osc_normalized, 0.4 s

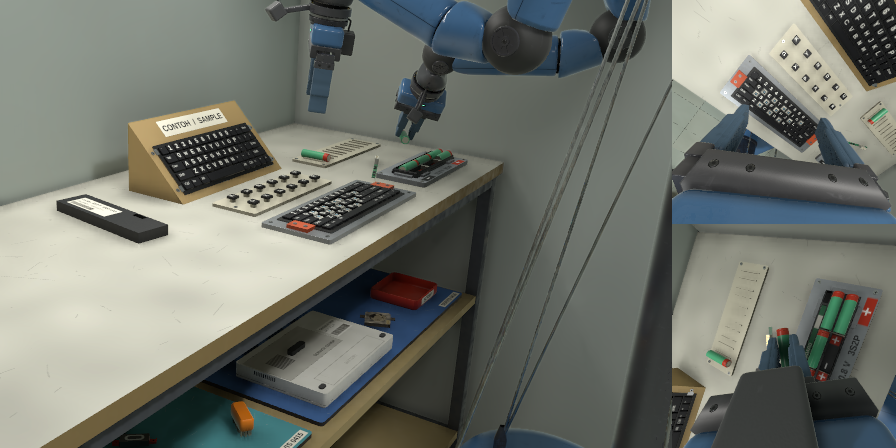R 457 -266 83, 39 -46 -80, -90 -38 -22, 17. L 502 132 205, 12 -4 -99, 43 -90 9, 94. Base. Camera -15 1369 443, 33 -89 -32, -93 -37 7

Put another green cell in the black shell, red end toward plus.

[-0.286, -0.040, -0.045, 0.092, -0.050, -0.453, 0.77, 0.000, 0.000, 0.000, 0.000, 0.000, 0.000, -1.00, 0.000, 0.000, 0.000]
